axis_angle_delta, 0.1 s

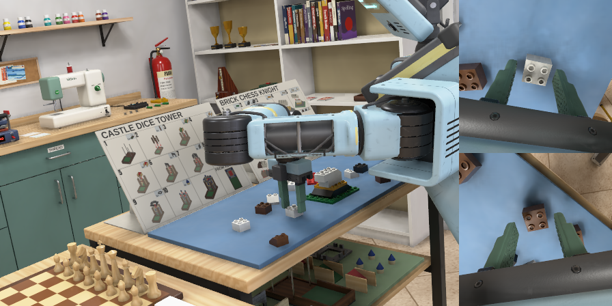R 359 -215 881, 1 0 -100, -75 66 -1, 48. L 423 180 858, 0 0 -100, -99 15 0, 48. Base. Camera -439 1209 1328, 70 -68 -23, -71 -69 -12

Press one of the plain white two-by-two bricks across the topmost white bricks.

right position: -0.1 0.0 0.0; rotation: -0.21 0.97 -0.12 0.1
left position: -0.1 0.1 -1.0
base: 0.0 0.0 0.0
